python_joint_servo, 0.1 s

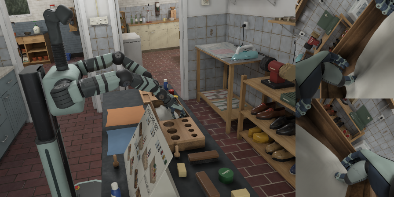R joints 101 -8 33 54 33 -4 -11, 670 -36 29, 0 0 -100, 100 -2 0, 24, tips 13 22 104, 17 56 105, 4 60 106, -10 57 102. L joints 103 10 35 67 26 5 -23, 671 140 25, 3 -1 -100, -100 2 -3, 31, tips 13 -17 105, 18 -57 105, 3 -65 106, -11 -57 103. Torso joints 704. Base. Camera 300 -1311 728, 14 91 -39, 98 -18 -8
right.servo_j([1.764, -0.143, 0.575, 0.944, 0.581, -0.065, -0.189])
right.gripper.move(0.024)
right.move_thumb(0.013, 0.022, 0.104)
right.move_index(0.017, 0.056, 0.105)
right.move_middle(0.004, 0.060, 0.106)
right.move_ring(-0.010, 0.057, 0.102)
left.servo_j([1.804, 0.175, 0.612, 1.168, 0.458, 0.079, -0.409])
left.gripper.move(0.031)
left.move_thumb(0.013, -0.017, 0.105)
left.move_index(0.018, -0.057, 0.105)
left.move_middle(0.003, -0.065, 0.106)
left.move_ring(-0.011, -0.057, 0.103)
torso.move(0.704)
base.move(0.000, 0.000, 0.000)

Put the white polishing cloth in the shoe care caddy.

right.servo_j([1.765, -0.140, 0.576, 0.945, 0.580, -0.073, -0.191])
right.gripper.move(0.026)
right.move_thumb(0.012, 0.021, 0.105)
right.move_index(0.018, 0.057, 0.105)
right.move_middle(0.003, 0.063, 0.106)
left.servo_j([1.813, 0.186, 0.611, 1.202, 0.458, 0.097, -0.403])
left.gripper.move(0.030)
left.move_thumb(0.013, -0.017, 0.106)
left.move_middle(0.003, -0.060, 0.106)
